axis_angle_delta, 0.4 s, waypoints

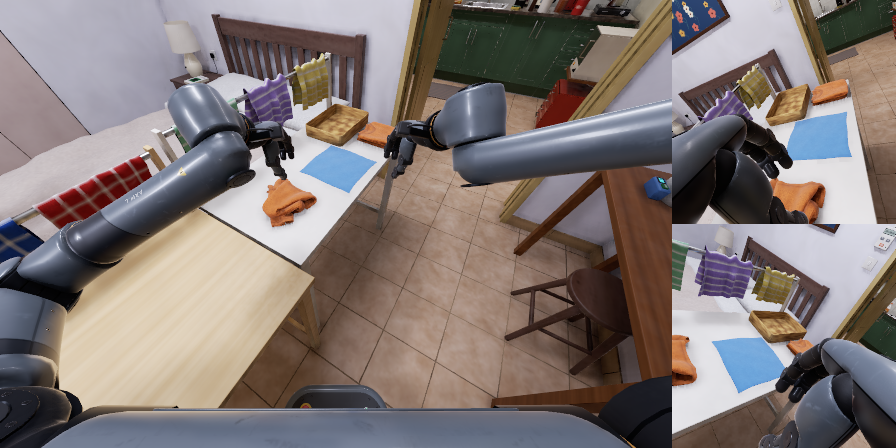R 582 -135 1081, 14 21 -97, 99 3 15, 45, tips 17 16 123, 26 77 125, 6 77 125, -15 78 121. L 576 118 1083, 16 -22 -96, -98 4 -17, 45, tips 16 -16 124, 26 -77 125, 6 -78 124, -15 -78 121. Base. Head 0 50. Camera 127 0 1400, 64 0 -77, 0 -100 0

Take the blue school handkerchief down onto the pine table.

right position: 0.0 0.0 0.0; gripper: 4.5; thumb: 0.0 0.0 0.0; index: 0.0 0.0 0.0; middle: 0.0 0.0 0.0; ring: 0.0 0.0 0.0
left position: 0.0 0.1 0.0; rotation: 0.02 -0.01 1.00 0.5; gripper: 4.5; thumb: 0.0 0.0 0.0; index: 0.0 0.0 0.0; middle: 0.0 0.0 0.0; ring: 0.0 0.0 0.0
base: 1.4 0.2 14.1
